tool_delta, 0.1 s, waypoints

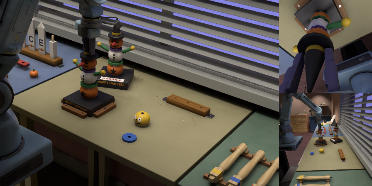R -130 602 1440, 0 100 0, 55 0 -83, 35. Camera 817, 2 46 89, 100 -5 0

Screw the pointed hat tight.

R500498500500500500465
